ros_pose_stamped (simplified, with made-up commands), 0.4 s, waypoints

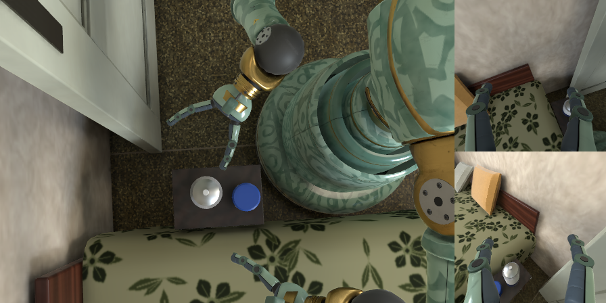R 398 30 831, 76 55 -34, 63 -76 16, 83, tips 0 -50 96, 0 49 97. L 394 234 927, 84 -20 -50, -38 -87 -30, 83, tips 0 50 96, 0 -49 97. Camera 380 110 1478, -3 -9 -100, -98 19 1
right_pose: {position: {x: 0.3976, y: 0.0296, z: 0.8315}, orientation: {x: -0.753, y: -0.319, z: -0.561, w: 0.130}}
right_gripper: {position: 0.0832}
right_thumb: {thumb_x: 0.0000, thumb_y: -0.0495, thumb_z: 0.0964}
right_index: {index_x: 0.0000, index_y: 0.0490, index_z: 0.0969}
left_pose: {position: {x: 0.3940, y: 0.2344, z: 0.9275}, orientation: {x: -0.829, y: 0.250, z: -0.500, w: 0.032}}
left_gripper: {position: 0.0832}
left_thumb: {thumb_x: 0.0000, thumb_y: 0.0497, thumb_z: 0.0964}
left_index: {index_x: 0.0000, index_y: -0.0494, index_z: 0.0967}

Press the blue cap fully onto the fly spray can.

right_pose: {position: {x: 0.3663, y: 0.0648, z: 0.7462}, orientation: {x: -0.820, y: -0.264, z: -0.496, w: 0.107}}
left_pose: {position: {x: 0.3939, y: 0.2345, z: 0.9274}, orientation: {x: -0.828, y: 0.250, z: -0.500, w: 0.033}}
